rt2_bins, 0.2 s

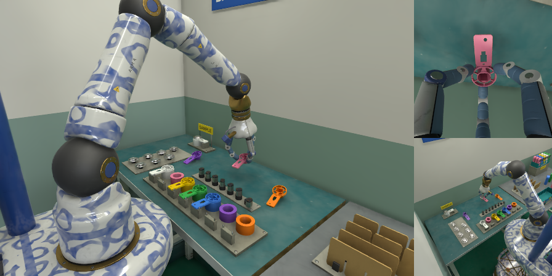R 569 59 78, 23 5 -97, 33 93 12, 36, tips 0 -25 146, 24 13 146, -23 13 147. Base. Camera -41 -468 416, 61 73 -32, 77 -64 -1

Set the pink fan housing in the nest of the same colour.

0 98 142 134 124 147 122 217 128 128 128 128 128 128 128 128 128 128 128 128
